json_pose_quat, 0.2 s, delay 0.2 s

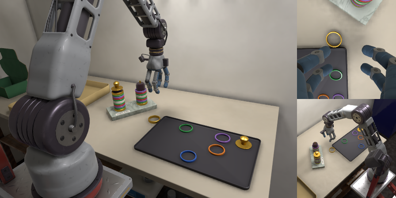R 821 31 152, 0 0 -100, 100 -2 0, 53, tips 18 -35 146, 18 35 146, -18 34 146, -18 -35 146. Base. Camera 60 -411 524, 75 49 -44, 52 -85 -7
{"arm": {"position": [0.821, 0.031, 0.152], "rotation": [0.002, -0.715, -0.699, -0.001], "gripper": 0.053, "thumb": [0.018, -0.035, 0.146], "index": [0.018, 0.035, 0.146], "middle": [-0.018, 0.034, 0.146], "ring": [-0.018, -0.035, 0.146]}, "base": [0.000, 0.000, 0.000]}

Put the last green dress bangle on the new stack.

{"arm": {"position": [0.790, -0.059, 0.108], "rotation": [0.001, -0.715, -0.699, 0.001], "gripper": 0.054, "index": [0.018, 0.036, 0.146]}}
